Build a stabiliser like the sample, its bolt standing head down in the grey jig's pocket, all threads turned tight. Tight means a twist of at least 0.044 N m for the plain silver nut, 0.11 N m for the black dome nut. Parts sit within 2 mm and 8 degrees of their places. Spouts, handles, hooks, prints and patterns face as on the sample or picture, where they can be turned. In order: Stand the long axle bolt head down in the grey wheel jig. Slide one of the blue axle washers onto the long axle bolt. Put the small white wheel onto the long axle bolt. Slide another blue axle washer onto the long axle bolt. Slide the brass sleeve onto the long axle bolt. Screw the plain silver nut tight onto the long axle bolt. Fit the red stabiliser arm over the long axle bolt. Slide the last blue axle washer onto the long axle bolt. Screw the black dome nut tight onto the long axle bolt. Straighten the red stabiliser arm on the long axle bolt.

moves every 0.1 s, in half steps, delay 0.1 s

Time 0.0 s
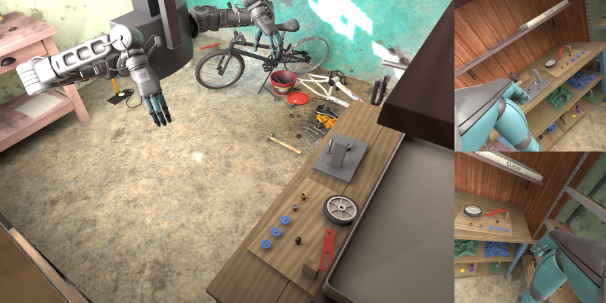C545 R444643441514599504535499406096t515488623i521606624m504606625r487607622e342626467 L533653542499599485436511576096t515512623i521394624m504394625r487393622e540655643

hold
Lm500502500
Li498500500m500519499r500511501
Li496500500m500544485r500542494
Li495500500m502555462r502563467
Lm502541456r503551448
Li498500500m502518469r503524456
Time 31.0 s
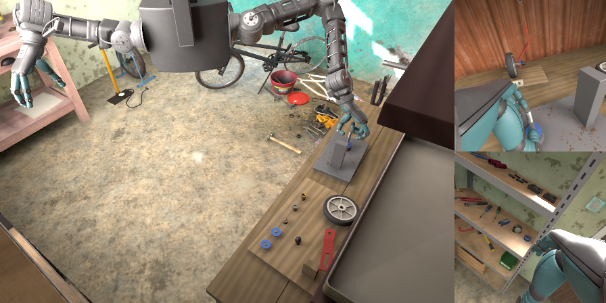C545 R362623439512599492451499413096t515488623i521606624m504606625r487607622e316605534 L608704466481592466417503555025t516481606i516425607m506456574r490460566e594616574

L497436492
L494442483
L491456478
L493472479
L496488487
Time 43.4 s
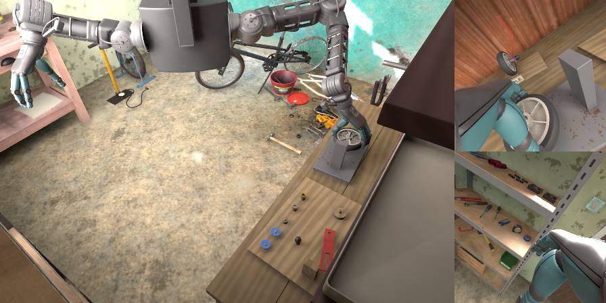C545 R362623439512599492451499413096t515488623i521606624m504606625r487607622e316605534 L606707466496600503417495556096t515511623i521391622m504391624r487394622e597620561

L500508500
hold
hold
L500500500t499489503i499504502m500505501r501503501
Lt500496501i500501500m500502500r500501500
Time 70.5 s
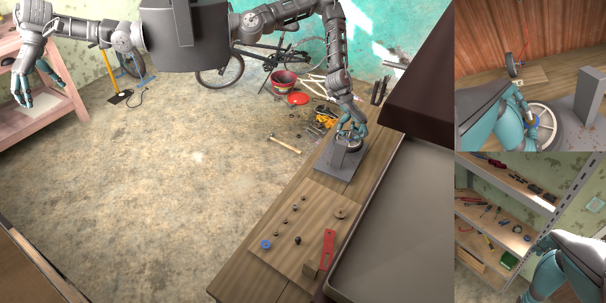C545 R362623439512599492451499413096t515488623i521606624m504606625r487607622e316605534 L608706467480592466417503555019t517477607i517429607m506456572r490460564e594614573

L500468500m500500501
L500454500m500500501
L496444496
L488442489
L486452483
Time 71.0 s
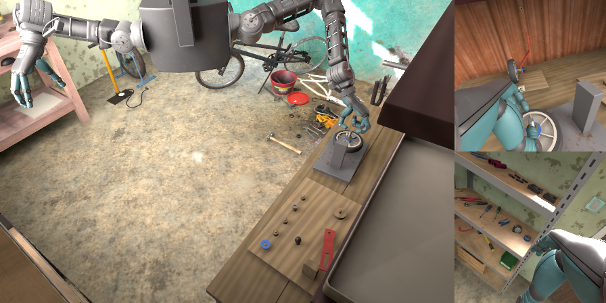C545 R362623439512599492451499413096t515488623i521606624m504606625r487607622e316605534 L608696466481592466417503555018t517476606i517430608m506457574r490460566e592609575

L486468483
L490482487
L494494494
hold
hold
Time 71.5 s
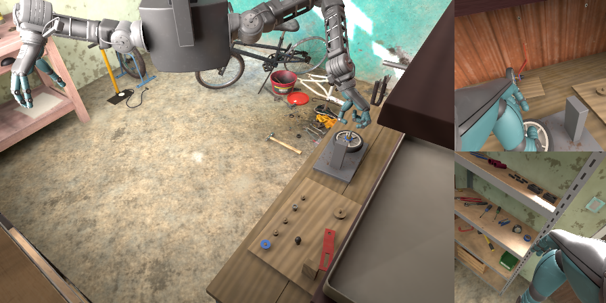C545 R362623439512599492451499413096t515488623i521606624m504606625r487607622e316605534 L605689463481592466417503555018t517476606i517430608m506457574r490460566e591607575

hold
Lt500500501i500499502m500500501
Lt501505509i500492511m499499512
Lt502518517i501479517m498486535
Lt499529515i503470513m499463546
Lt500529508i506475505m501443537
Lt499518501i506487500m502451516
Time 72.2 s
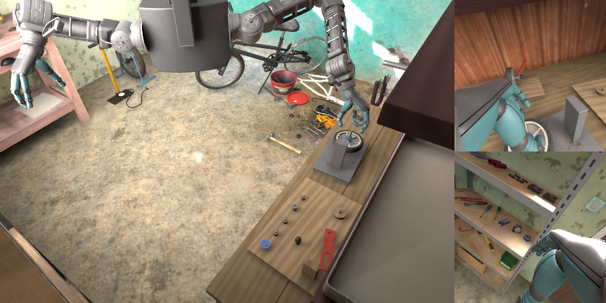C545 R362623439512599492451499413096t515488623i521606624m504606625r487607622e316605534 L605689463481592466417503555053t518493623i518408625m505444609r490460566e591607575

Lt498508499i504496499
Lt498503499m500489499
hold
L497492497t499489501i500510500m500512500
L491480492501502499500t499484501m500512500
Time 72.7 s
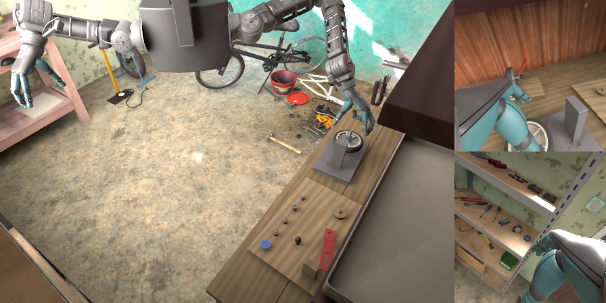C545 R362623439512599492451499413096t515488623i521606624m504606625r487607622e316605534 L605689463481592466417503555096t516512623i523398626m506394625r490460566e591607575

L478470476506502497500t500485501i500509500m500511500
L458462457508502494500t500488500i500509499m500512500
L439468439510504493500t500487500i500511500m500512500
L429482426511504494500t500487500i500510500m500512500
L423494421511504494500t500489500i500512500m500512500
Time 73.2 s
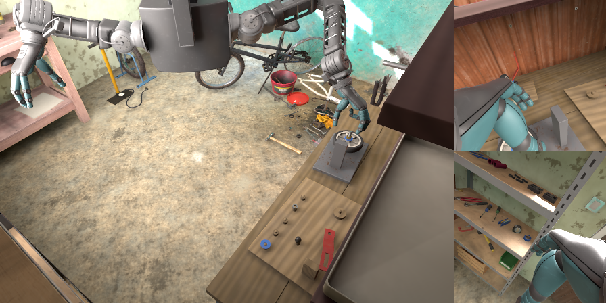C545 R362623439512599492451499413096t515488623i521606624m504606625r487607622e316605534 L596682455483594471418503557062t515491625i523414625m506414626r490460566e594610569

L422500420510502493500t500491500i500512500m500512500
L422506420510502493500t500492500i500511500m500511500
L422514420511504494500t500497499i500502499m500502499
L423524421511504494500t500498500i500503500m500503500
L425536425510504493500t500499500i500503500m500502500
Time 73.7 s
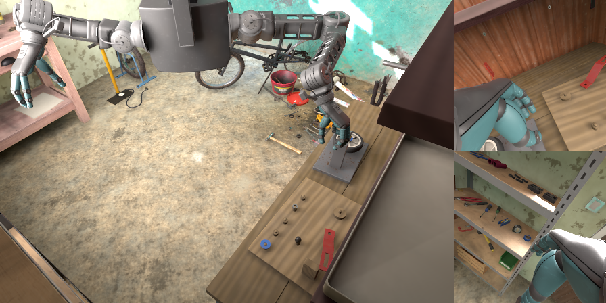C545 R362623439512599492451499413096t515488623i521606624m504606625r487607622e316605534 L576682433488598482420501560032t515476624i523430625m506430625r490460566e598635541

L428546428510504493500t500495499i500505499m500505499r500500498e455572393
L429550429510504493500t500499500i500501500m500501500r500500501e447556396
L431550428510502493500r500500501
L429552429510502493500t500501501
L431552431510504493500
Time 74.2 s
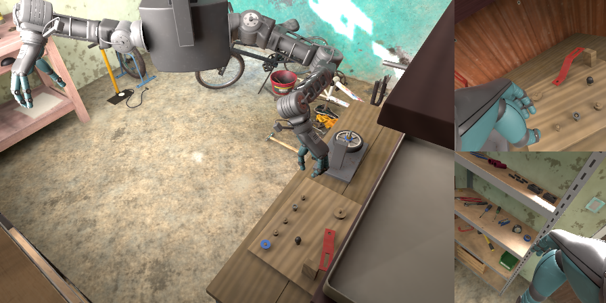C545 R362623439512599492451499413096t515488623i521606624m504606625r487607622e316605534 L558694414494599492422500562028t515475624i523432625m506432625r490460566e586654513

L434548433508504491500
L447540446507502493500
L465532464504502496500
L484520482
hold
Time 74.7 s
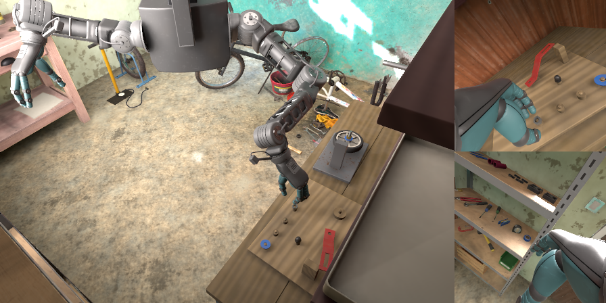C545 R362623439512599492451499413096t515488623i521606624m504606625r487607622e316605534 L543706399500600500423500564028t515475625i523432625m506432625r490460566e568661495

L500502500500500500500
hold
hold
L507506498500496500500
L517514497500492500500
L525526494500490500500
